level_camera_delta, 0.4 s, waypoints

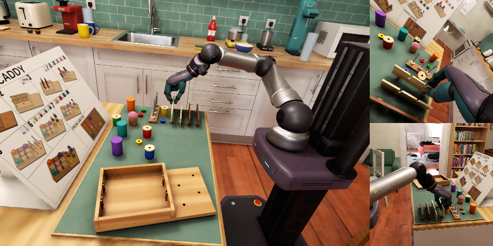R -8 394 819, -5 100 0, -100 -5 2, 0, tips 15 41 124, 23 54 126, 7 54 125, -10 40 60, -21 40 54. Base. Camera 1310, 5 52 85, 100 -10 0

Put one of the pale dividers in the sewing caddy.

R497465479500500500501t503522491i498489496m499489494r500502496l500502497 B500500500
